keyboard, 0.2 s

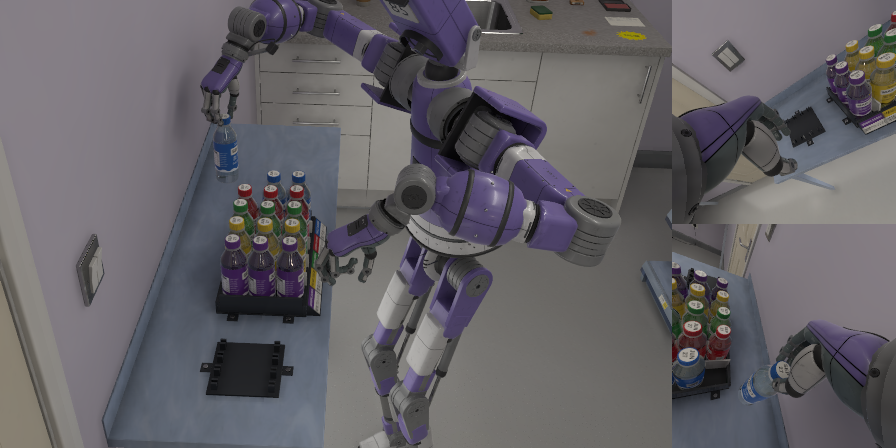R -246 802 1565, -1 100 -1, -62 -1 -78, 24, tips 15 27 124, 24 65 125, 6 65 125, -10 43 56. L 41 838 1025, 0 100 0, 100 0 5, 39, tips 15 -20 124, 24 -74 125, 6 -74 125, -10 -40 66. Base. Camera 1082, 1 58 82, 100 -3 0

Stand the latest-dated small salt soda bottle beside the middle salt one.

R> d30 f4 s41 q2 x15
